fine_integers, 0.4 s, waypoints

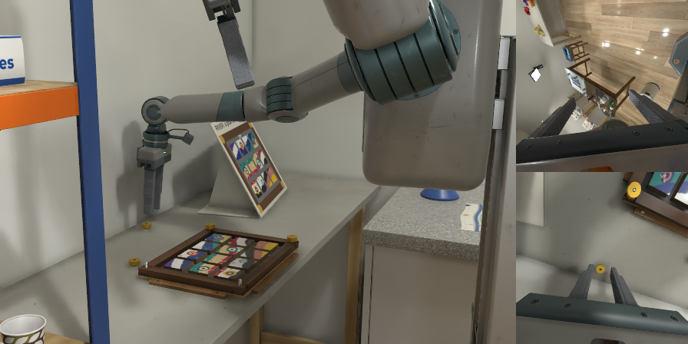R 736 -477 61, 8 3 -100, -7 100 3, 40. L 274 261 519, -41 65 -64, -1 -70 -71, 128. Base. Camera 35 999 539, 26 -94 -23, -96 -27 1
73597,-47745,6132,-1104,30539,455,4025,27380,26099,51857,-23027,-2002,5032,12800,0,0,0

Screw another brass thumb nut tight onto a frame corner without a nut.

75194,-47831,1761,-3478,30165,175,4025,27333,26095,51872,-23036,-2009,5039,12800,3,-5,-1
